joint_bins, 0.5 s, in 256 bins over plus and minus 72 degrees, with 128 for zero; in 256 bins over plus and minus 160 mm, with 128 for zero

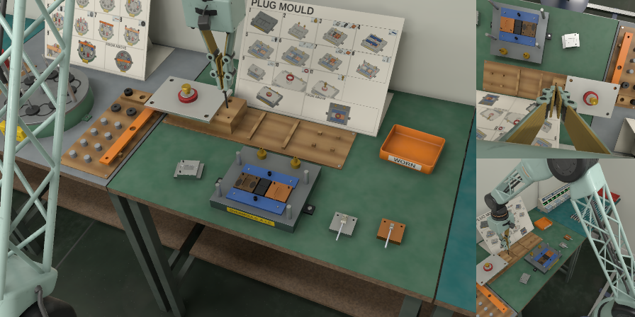R joints -5 33 101 0 47 2, 783 62 951, -1 -1 -100, -5 100 0, 3. Torso joints 34. Base. Camera -55 -458 1672, 60 36 -72, 44 -90 -9

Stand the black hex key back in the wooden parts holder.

128 129 128 127 127 132 0 128 128 128 128
